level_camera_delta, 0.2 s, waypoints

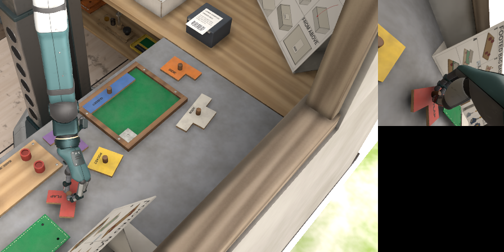R -237 1266 703, -35 89 -30, 66 0 -75, 9, tips 15 35 124, 24 59 126, 7 60 125. Base. Camera 1311, 6 80 60, 100 -7 0

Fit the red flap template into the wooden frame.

R510471525500498500491t501508498i499495499m500496499 B500500500
